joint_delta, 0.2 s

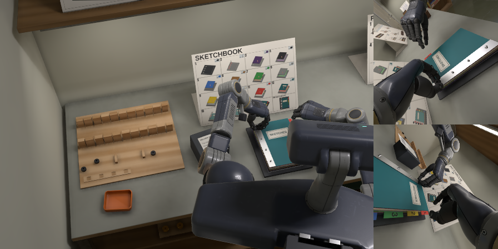R joints 2 49 -19 42 78 -61 -98, 659 27 96, 38 41 -83, 4 89 45, 9, tips 15 30 124, 15 64 126, 6 44 74, -10 40 66, -21 39 60. L joints 17 54 -24 42 54 -82 -73, 627 178 60, 0 0 -100, -35 94 0, 10, tips 22 -36 123, 23 -62 125, 6 -60 124, -10 -40 59, -21 -40 53. Torso joints 602. Base. Camera -494 141 1422, 61 18 -77, 23 -97 -4

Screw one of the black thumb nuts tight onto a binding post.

R500499500502500500501500t500500500i500500500m500500500r500500500l500500500 L500504501492507495479490t493483493i499510496m500505498r500499498l500500499 B500500500
